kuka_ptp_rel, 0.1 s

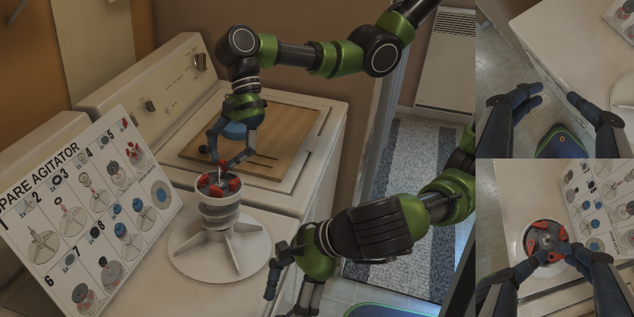R joints -35 40 65 41 -103 48, 576 246 220, 28 42 -86, 95 -27 17, 18, tips 0 -18 145, 12 13 145, -12 22 147. L joints 57 -5 113 47 -93 69, 400 520 137, 39 31 -87, 62 -79 0, 36, tips 0 27 146, 12 -26 147, -12 -26 147. Torso joints 812. Base. Camera 341 1038 776, 21 -80 -56, -97 -26 1

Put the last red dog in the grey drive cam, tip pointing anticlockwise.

R: PTP_REL {A1 0.00, A2 -0.13, A3 -0.19, A4 -0.05, A5 0.25, A6 -0.21}
R: GRIP(3.3)
L: GRIP(36.2)
